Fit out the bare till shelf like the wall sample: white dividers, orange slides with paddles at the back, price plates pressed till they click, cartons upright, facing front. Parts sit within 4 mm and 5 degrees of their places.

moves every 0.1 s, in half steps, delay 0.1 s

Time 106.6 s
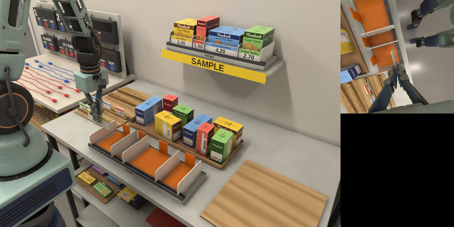C531 R431626446496600504440501420003e427483395

R505528472
R503536482
R502532493
R499520498
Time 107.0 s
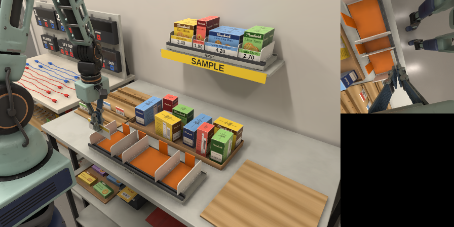C531 R432633441496600503440500420003e430485399

R500512500
hold
R500502500
R500500500
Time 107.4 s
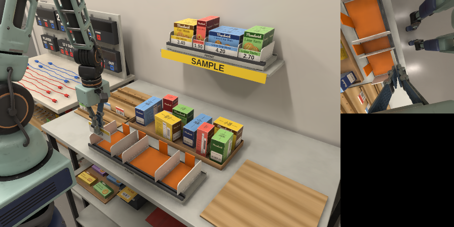C531 R432635441496600503440500420003e430486401

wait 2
R501502502
R499504502
R497508503501500502500
R497508503
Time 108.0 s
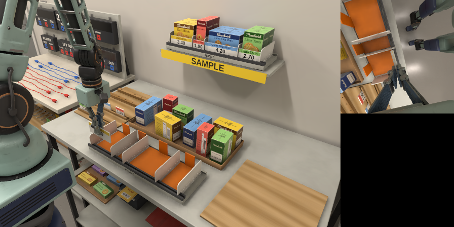C531 R432636442495600503440500420003e431487402

R499508502
R501510502498498501500
R500510500
R501508498500500500500
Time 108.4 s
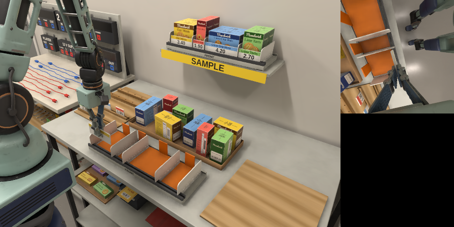C531 R432638442495600502441499420003e432488404

R503504495
R503504497499500498500
R500506500496500495500
R499508502494500493500
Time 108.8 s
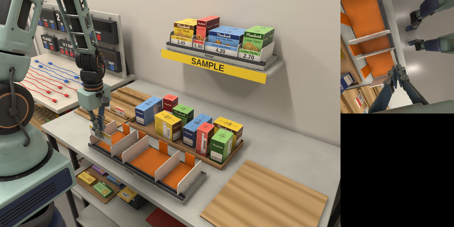C531 R432639442497600501440499420003e431489405

R497508503494500493500
R499508502496500495500
R498508501
R498506501
